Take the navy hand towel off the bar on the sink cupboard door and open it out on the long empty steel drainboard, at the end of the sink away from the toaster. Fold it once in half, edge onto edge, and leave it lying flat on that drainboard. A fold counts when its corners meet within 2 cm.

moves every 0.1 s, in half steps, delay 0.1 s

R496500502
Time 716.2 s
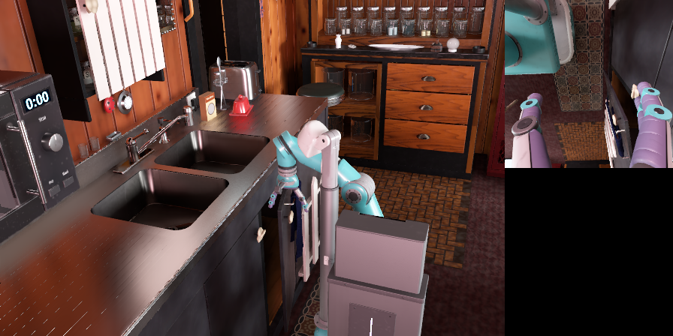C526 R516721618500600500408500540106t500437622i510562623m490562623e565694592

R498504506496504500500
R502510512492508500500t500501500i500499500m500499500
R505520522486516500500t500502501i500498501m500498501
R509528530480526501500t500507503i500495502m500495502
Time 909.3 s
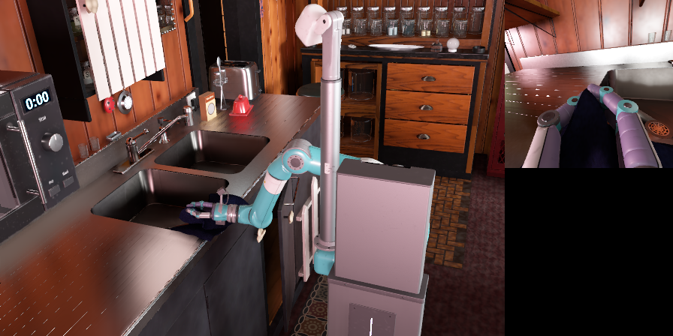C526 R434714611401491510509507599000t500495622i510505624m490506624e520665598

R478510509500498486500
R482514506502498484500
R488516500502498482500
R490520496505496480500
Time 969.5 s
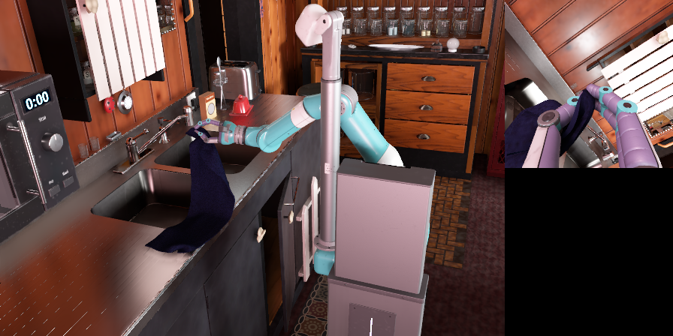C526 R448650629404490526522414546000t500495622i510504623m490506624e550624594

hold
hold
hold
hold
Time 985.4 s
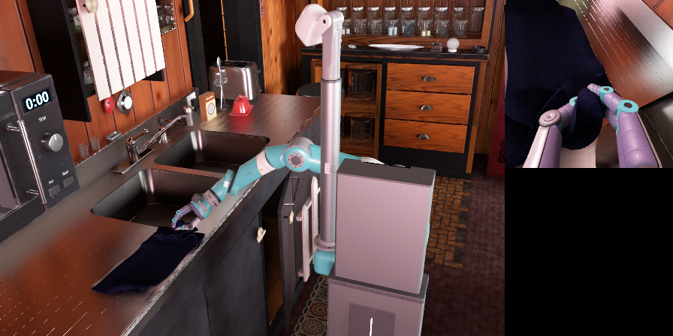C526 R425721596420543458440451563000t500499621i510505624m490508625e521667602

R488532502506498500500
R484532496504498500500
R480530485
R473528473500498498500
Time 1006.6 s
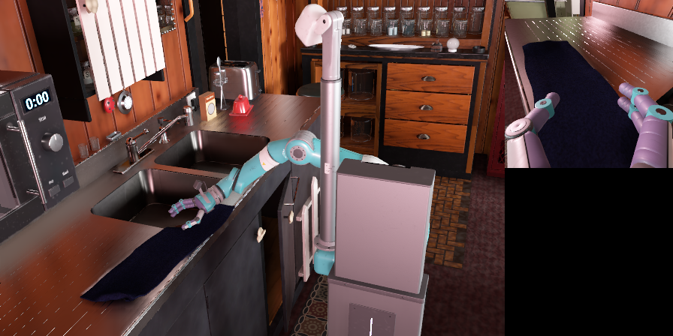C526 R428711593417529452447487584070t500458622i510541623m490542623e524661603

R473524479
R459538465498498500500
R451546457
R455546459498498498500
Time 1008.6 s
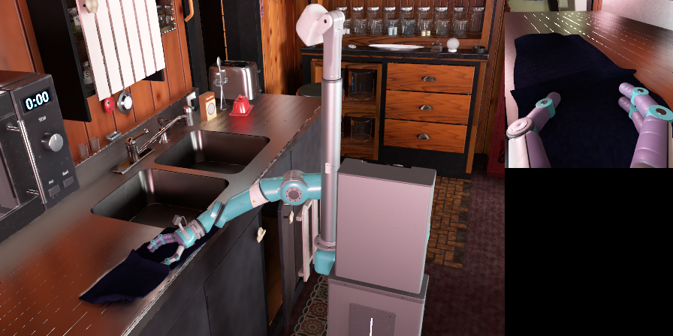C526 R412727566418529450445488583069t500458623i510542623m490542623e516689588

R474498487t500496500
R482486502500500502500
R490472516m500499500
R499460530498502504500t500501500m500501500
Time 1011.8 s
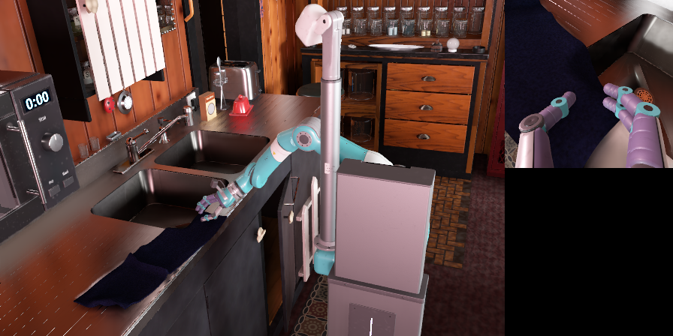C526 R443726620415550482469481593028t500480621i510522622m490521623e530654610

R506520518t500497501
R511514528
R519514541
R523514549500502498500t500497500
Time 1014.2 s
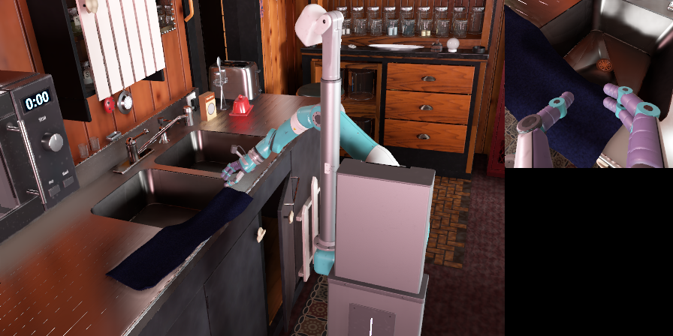C526 R461707651421561495485488598037t500474622i510525623m490525623e545640618

R469442469502508486500
R477458479502506490500t500499500
R484478490
hold
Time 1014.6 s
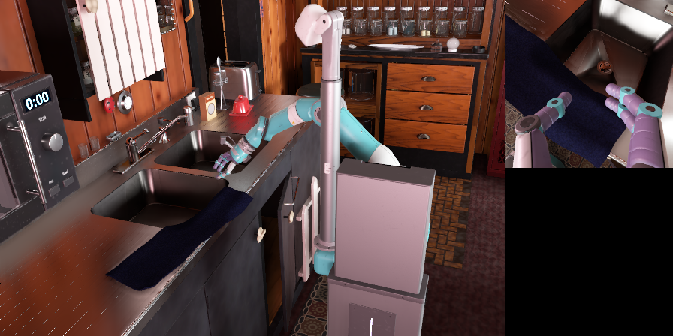C526 R458697645425567500488487598040t500472622i510527623m490526623e545635611

hold
hold
hold
R494500504500500498500
hold
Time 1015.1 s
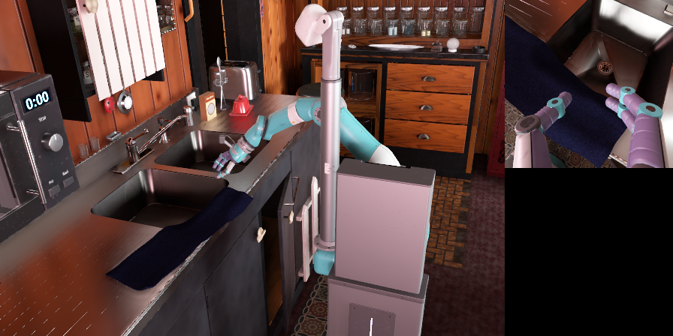C526 R458697645426567500488487598040t500472622i510527623m490527623e545635611

hold
R494502504
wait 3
Rt500495502i500505502m500505502
Rt500483504i500516503m500517503
Rt500475502i500528501m500527501
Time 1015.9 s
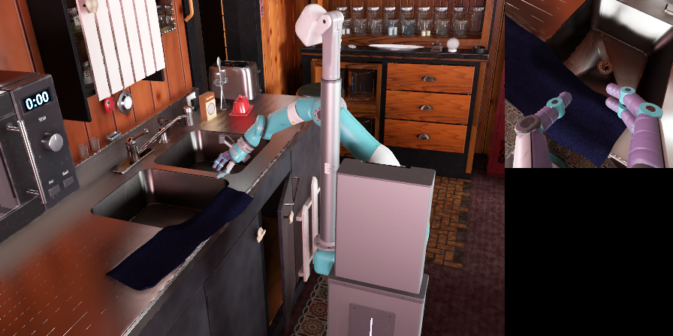C526 R457697645426567500488487598045t500470623i510529624m490529624e545635611

Rt500472499i500529499m500527499
Rm500520497
Rt500488497i500512497m500512497
Rt500494498
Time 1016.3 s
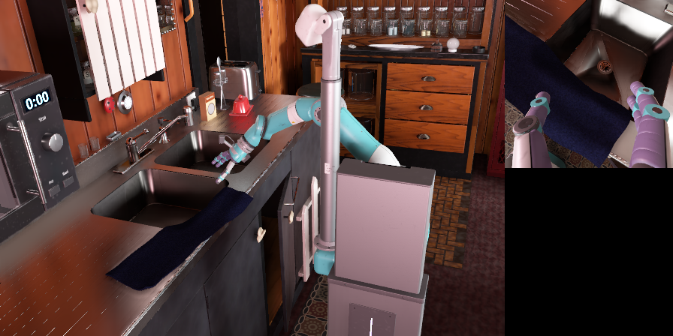C526 R457697645426567500488487598104t500440624i510559624m490558624e545635611

hold
Rt500499500i500499500m500499500
R494504506504496498500t500501500i500499500m500499500
R496508508510490498500t500503500i500497500m500498500
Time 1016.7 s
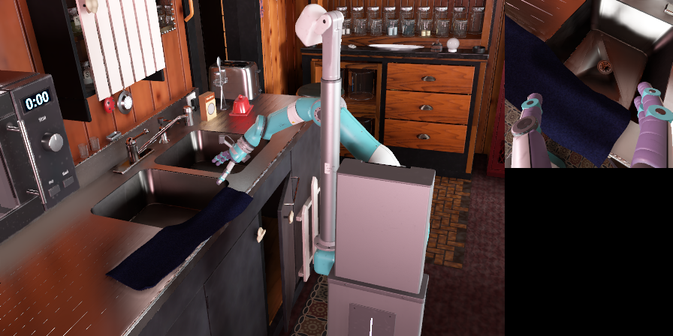C526 R457697645426567500488487598106t500436622i510562623m490561623e545636611

R498508510516484496500t500505501i500496501m500497501
R500506512522478495500t500502500i500497500m500497500
R500506512528470495500t500501500i500498500
R500508514534466493500t500507502i500494502m500494502
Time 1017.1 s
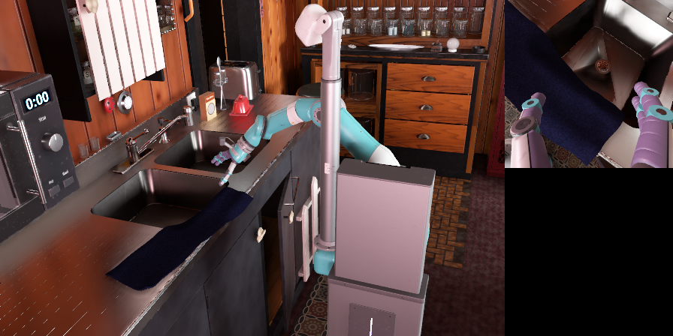C526 R458699647428569499474474593103t500440623i510558624m490558624e544637613

R500508514536464493500t500503499i500496499m500496499
R500508514536462491500t500503499i500497499m500497499
R500508516534462491500i500498499m500498499
R500508516534462491500t500504499i500496499m500496499
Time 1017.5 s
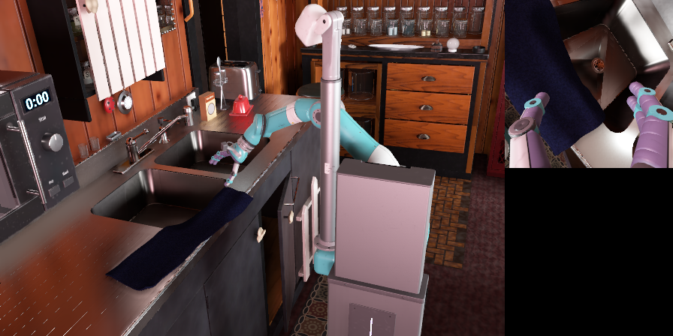C526 R460700649432573499450454573094t500445623i510553623m490553623e543639614

R500508516534462493500t500503500i500495500m500495500
R500510514536462491500t500507500i500495500m500495500
R500510514534462491500t500503500i500495500m500495500
R500508514534462491500t500507500i500495500m500495500
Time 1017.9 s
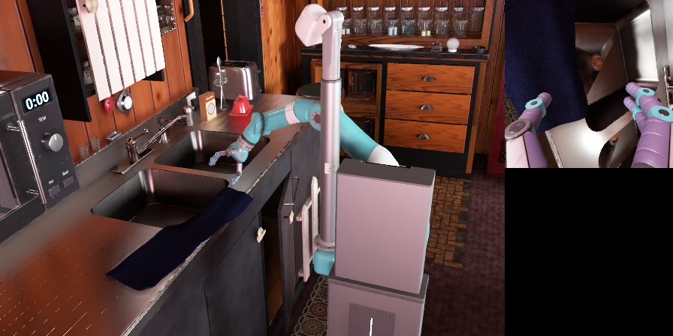C526 R461702652437577500430442543084t500450622i510548623m490548623e542640615

R500508516534460491500t500508500i500495500m500495500
R500510514532460489500t500506500i500495500m500495500
R500514516532460487500t500507500i500495500m500495500
R500518514532460487500t500504500i500495500m500495500
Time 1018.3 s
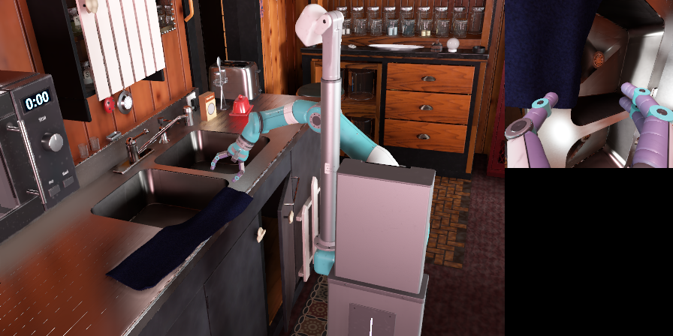C526 R462704654442581502419442506071t500457622i510542623m490542623e541642616

R498518514530460487500t500507500i500495500m500495500
R498520514528460487500t500507500i500495500m500495500
R498520516528460487500t500506500i500495500m500495500
R500520516528460487500t500506500i500495500m500495500
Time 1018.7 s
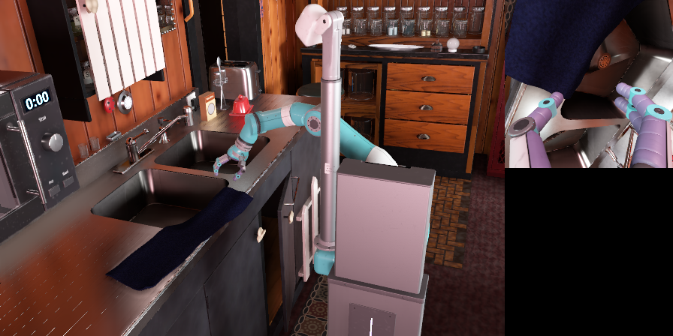C526 R463707656449586505418452469058t500464622i510537623m490537623e539646617

R500520516528460485500i500495500m500495500
R498520516528458485500t500504500i500495500m500495500
R496522516526458485500t500505500i500495500m500495500
R496520514524462485500t500505500i500495500m500495500
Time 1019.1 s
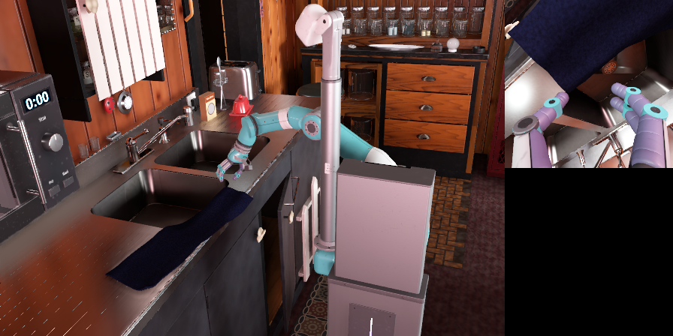C526 R465711659456589508428470437047t500470623i510531623m490531623e537649617

R498518514522466485500t500505500i500495500m500495500
R496516512518470486500t500504500i500495500m500495500
R496512510512478490500i500495500m500495500
R494508510508486494500t500505499i500497500m500497500
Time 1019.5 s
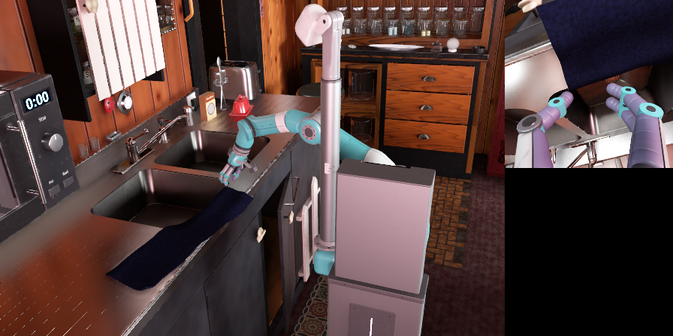C526 R466715660463592512443488419036t500475623i510526623m490526623e535652617

R494504508504492496500t500509498i500494499m500494499
Rt500500499i500499500m500499500
Rt500497500
hold
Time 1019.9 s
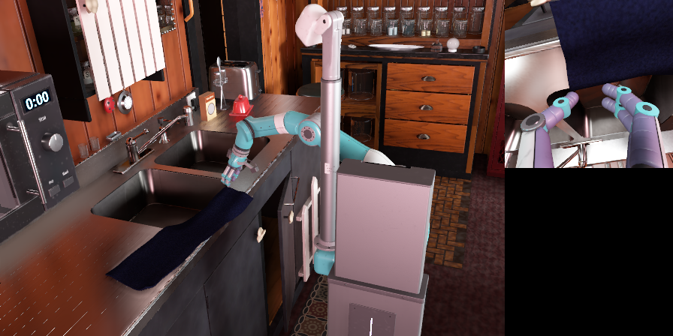C526 R466715661464592513447491416028t500480621i510522623m490522623e535653617

R492504506t500498501
R492510506
R492520508
R492530508500500500500
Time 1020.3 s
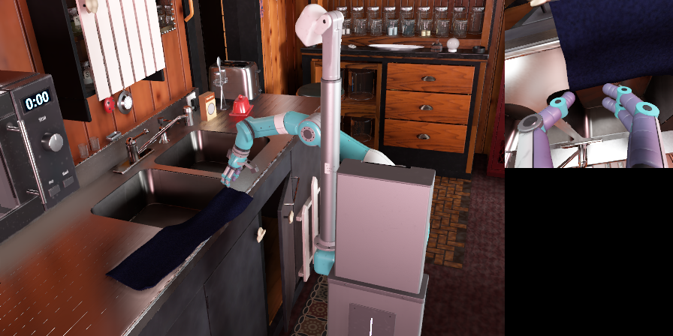C526 R466716661464592513447491416032t500476622i510523623m490522623e535653618

R492538508
R492538508
R492536508
R492530508
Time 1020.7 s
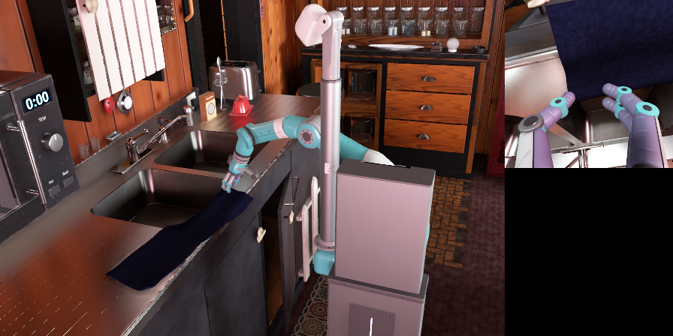C526 R466724662464592513447491416032t500476622i510523623m490523623e534656619

R492522506
R492516506
R492516506
R492516506
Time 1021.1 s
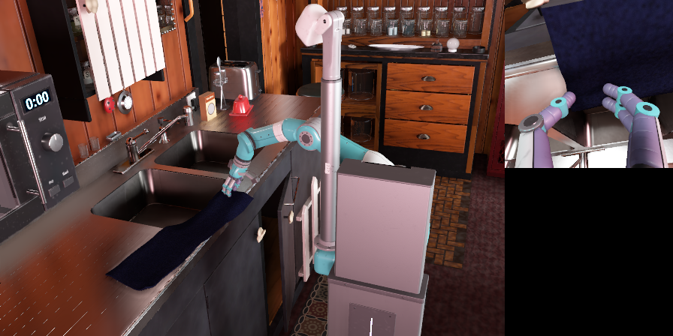C526 R466726662463592514447492416032t500477622i510523623m490523623e534657619

R492516504
Ri500499500
Rt500498500
Rt500498501i500498501
hold
Rt500498501
hold
Rt500504500i500494500m500495500
Ri500495500
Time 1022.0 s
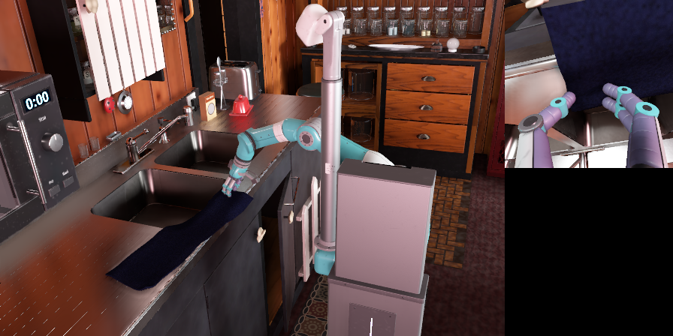C526 R466726662463592514447491416031t500477622i510523623m490522623e534657619

Rt500504500i500495500m500495500
Rt500504500i500495500m500495500
Rt500504500i500499500m500495500
R492516506m500495500
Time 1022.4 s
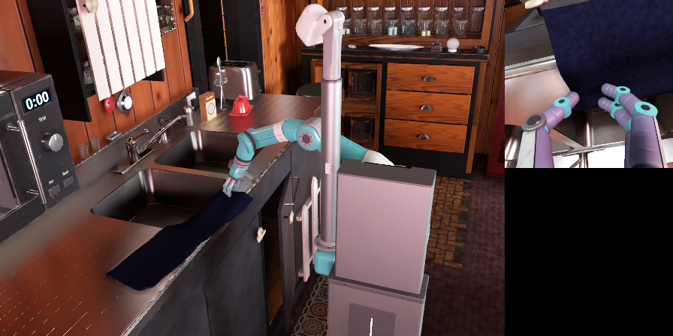C526 R466726662463592513447491416022t500483622i510521623m490516623e534657619

Rt500503501m500495500
Rt500503501i500500501m500495500
Rt500503501i500500501m500495500
Rt500504500m500495500
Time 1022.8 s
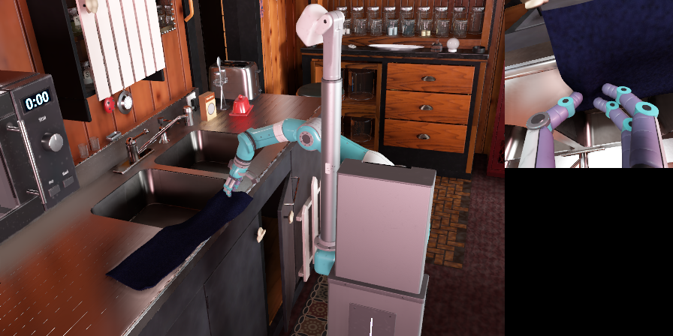C526 R466726662463592513447491416016t500486622i510522623m490510623e534657619

Rt500505500m500495500
Rm500495500
Rt500504500m500495500
Rt500504500m500495500
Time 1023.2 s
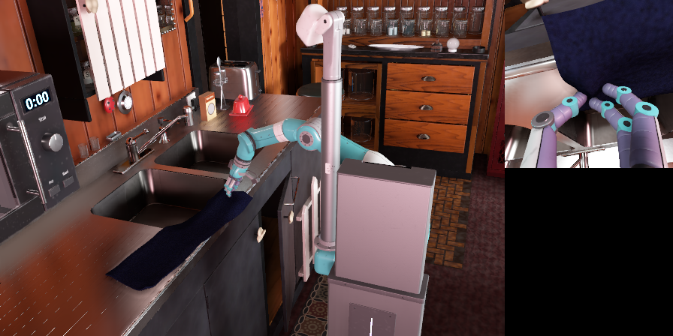C526 R466726662463592513447491416008t500491622i510522623m490505623e534657619

Rt500504500m500494500
Rt500504500
Rt500504500
hold
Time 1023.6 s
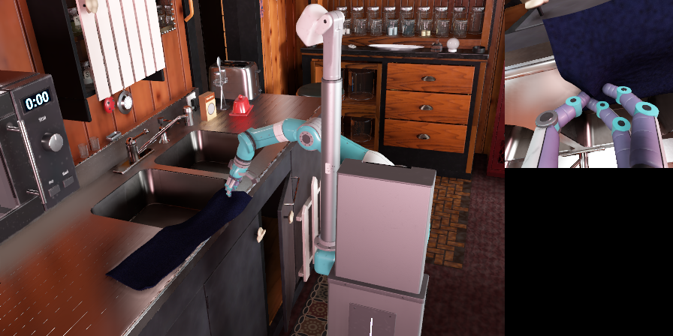C526 R466726662463592513447491416002t500495622i510522623m490501624e534657619

Rt500504500
hold
Rt500504500
Rt500503498i500496499m500493497
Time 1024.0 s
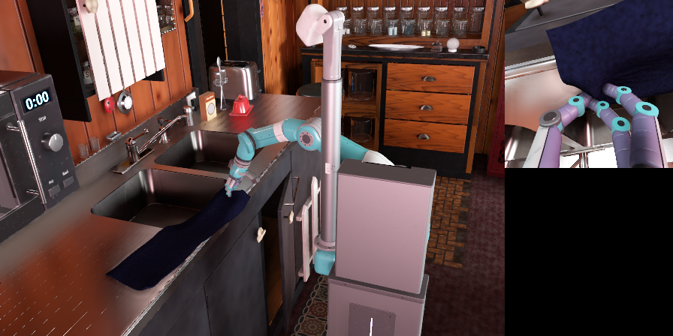C526 R466726662463592513447491416000t500498622i510522623m490502625e534657619

Rt500508495i500492498m500489494
Rt500512492i500488497m500486492
Rt500511494m500487493
hold
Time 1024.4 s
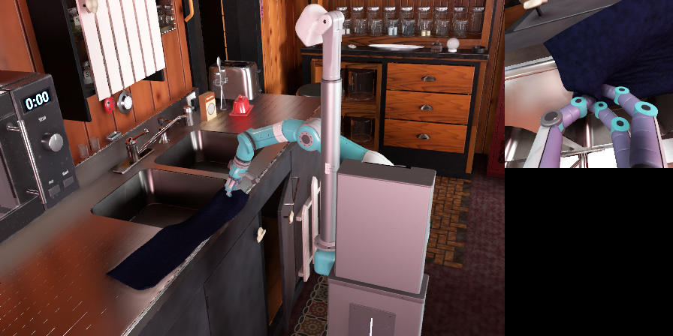C526 R466727662463592513447491416000t500501619i510518621m490498622e534658619

Ri500493499
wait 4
R492510506
R492506506
R492500506
R494492508
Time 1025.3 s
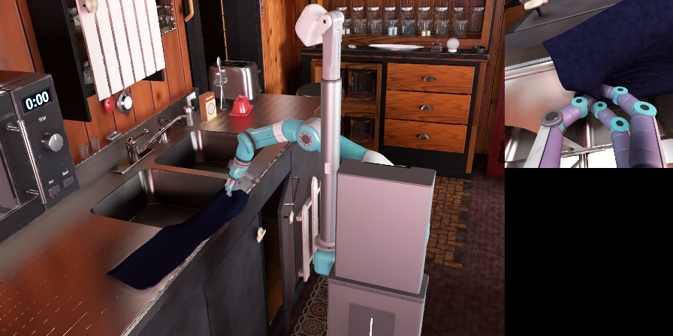C526 R466726662464592513447491416000t500501620i510517621m490498622e534657619

R494480508
R496470508
R496464508
R498464510
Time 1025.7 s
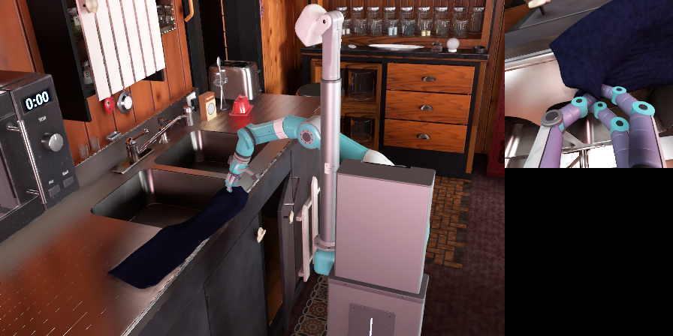C526 R466721662464592513447491416000t500501620i510516622m490498622e535655619

R496472510
R496480508
R494490506
hold
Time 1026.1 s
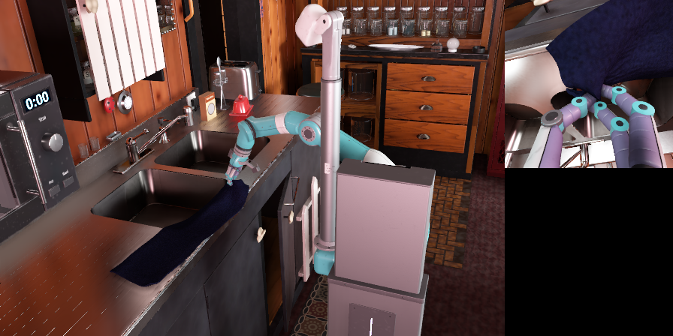C526 R467716663464592513447491416000t500501620i510516622m490498622e536653618

hold
hold
R492502506
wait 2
R492496506
R494488506
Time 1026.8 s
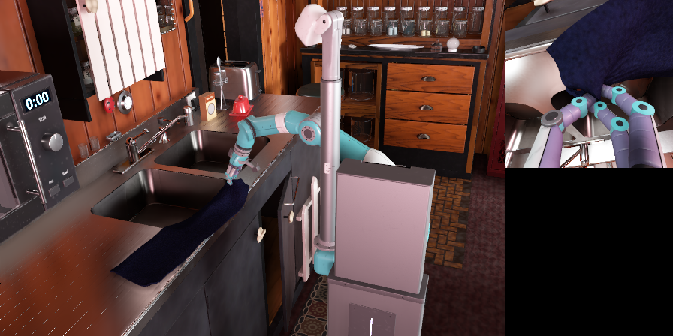C526 R467715663464592513447491416000t500501620i510516622m490498622e536653618

R496476506502500502500
R498462506
R500454504502500502500
R500448506502500504500
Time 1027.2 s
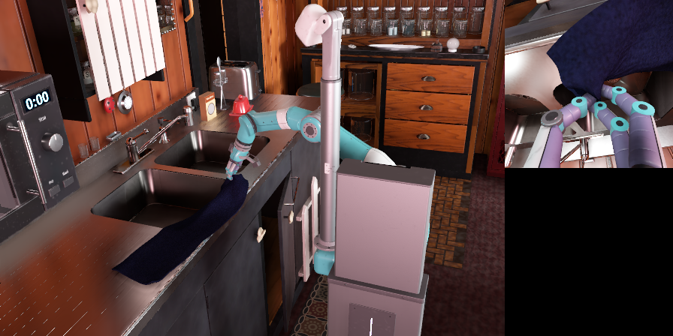C526 R468708663462592514447492416000t500501620i510516622m490498622e538648617

R500448506502500504500
R500446504
R500448504502500502500
R498452506502500504500
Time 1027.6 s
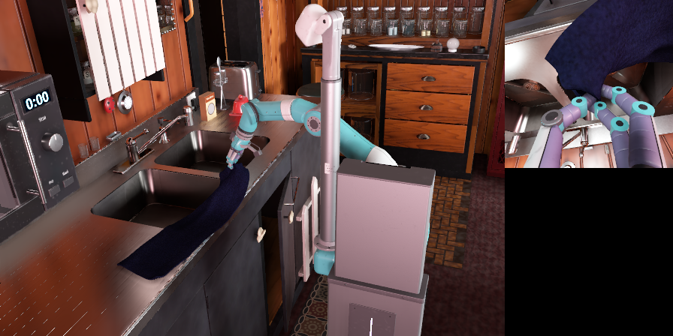C526 R469696663460590516447491416000t500501620i510516622m490498622e540643616

R498462506
R496472506
R494484506500500500500
hold
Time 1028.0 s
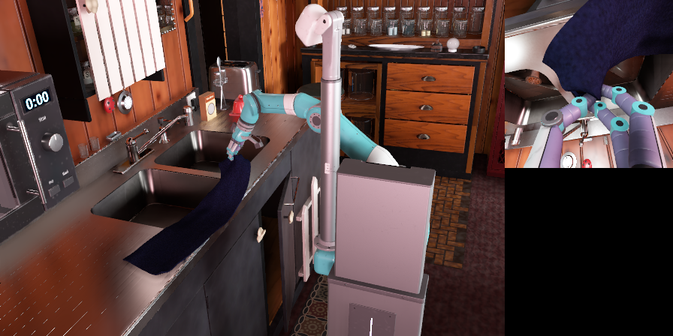C526 R470690663459590516447491415000t500501620i510516622m490498622e542641615

hold
hold
hold
hold
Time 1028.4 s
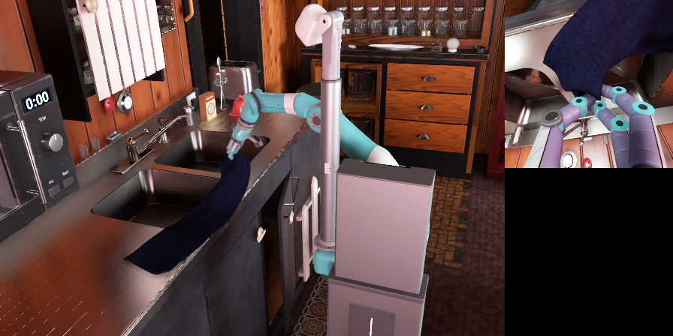C526 R470690663459590516447491416000t500501620i510516622m490498622e542641615

hold
hold
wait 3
R494496506
R494488506502500502500
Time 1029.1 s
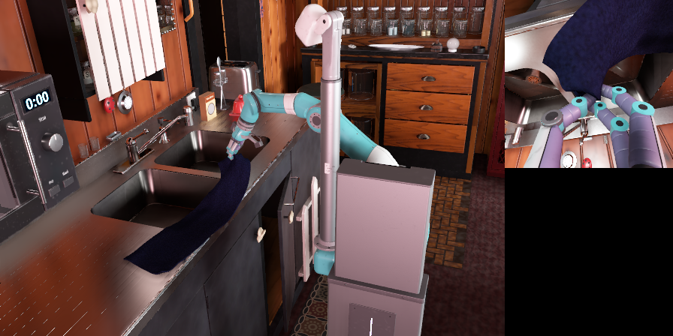C526 R470690663459590516447491416000t500501620i510516622m490498622e542641615

R492480508
R492474508502502502500
R492470510502502504500
R492468510502500504500
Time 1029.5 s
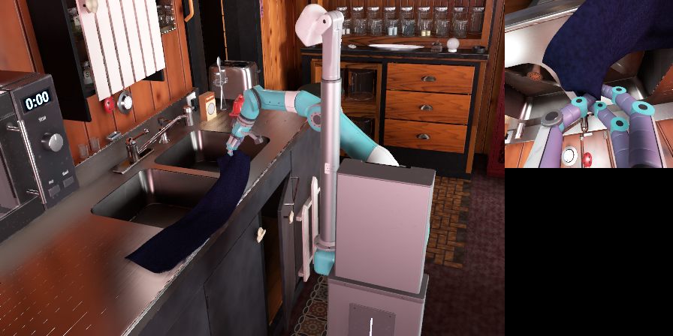C526 R470685663457588518447491416000t500501620i510516622m490498622e543640615

R494466510502500504500
R494470510502500504500
R492476510502500502500
R492484508502500500500
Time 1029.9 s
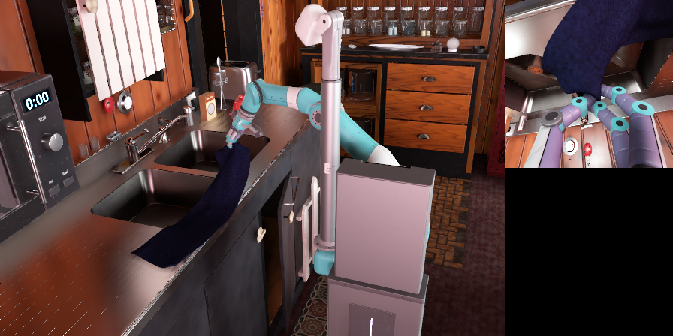C526 R470678664454587520447491416000t500501620i510516622m490498622e543639615

hold
hold
hold
hold
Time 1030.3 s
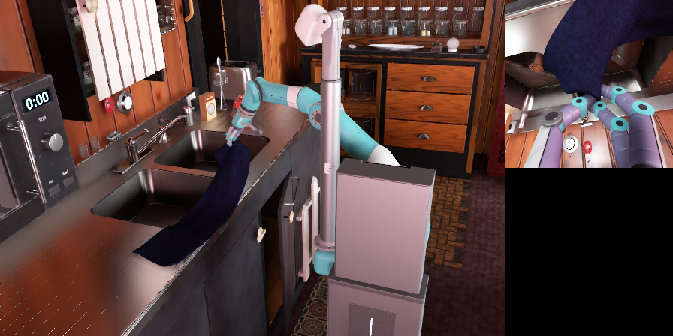C526 R470678664454587520447492416000t500501620i510516622m490498622e543639614

hold
hold
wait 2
R486494496500500502500
R478488483
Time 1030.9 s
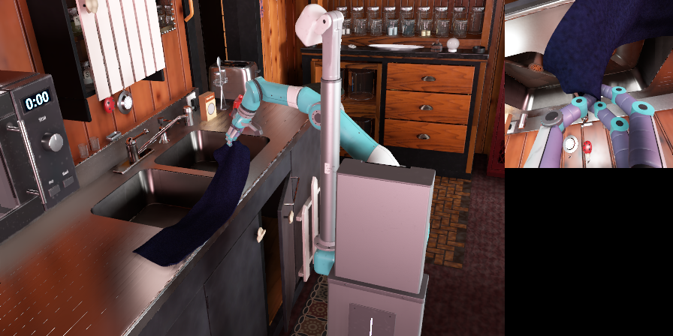C526 R470677664454586520447491416000t500501620i510516622m490498622e543639614

R471480467502502502500
R465476455502504502500
R459472447504504502500
R455470443504502502500
